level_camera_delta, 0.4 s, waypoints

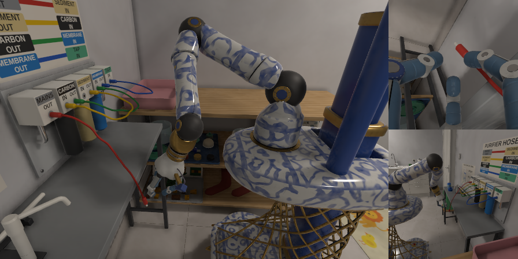R -113 470 484, -41 91 4, -91 -41 5, 28, tips 0 -22 146, 19 11 147, -19 11 147. Base. Camera 1226, 0 46 89, 100 -1 0

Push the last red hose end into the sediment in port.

R474492507505499516501t500499500m500500500 B500500500
